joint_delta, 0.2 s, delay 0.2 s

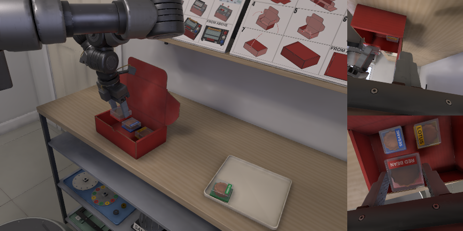R joints 93 28 -116 129 -72 -29 9, 443 -203 922, 28 0 -96, -1 -100 0, 58. L joints 70 27 -81 88 -47 10 56, 554 8 961, 0 -77 -64, 100 -1 0, 0. Torso joints 796. Base. Camera -77 -866 1417, 67 53 -52, 65 -75 7

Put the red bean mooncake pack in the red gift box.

R513449474491520503537497 L498499499497501501498500 B500500500
